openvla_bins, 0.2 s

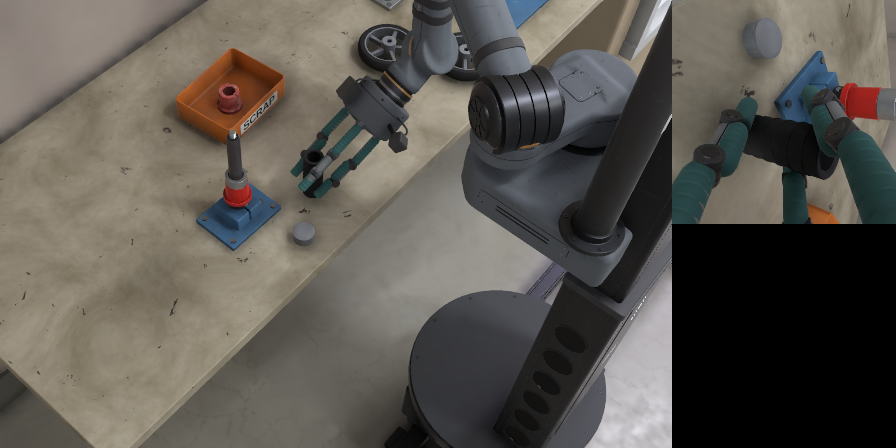R -46 -74 1546, -68 71 21, -12 18 -98, 47. Base. Camera 2064, 4 -57 -82

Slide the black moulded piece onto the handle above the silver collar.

128 113 107 128 126 124 71 128 128 128
